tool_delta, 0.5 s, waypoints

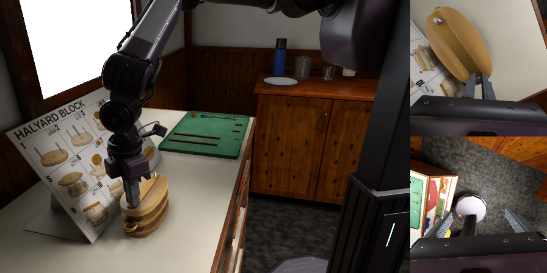R 559 129 1268, 0 100 0, 98 0 18, 110. L -164 411 545, 0 100 0, 61 0 -79, 12. Base. Camera 1371, 0 42 91, 100 0 0

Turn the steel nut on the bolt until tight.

R499500500500500500500 L500500501501500627488 B500500500
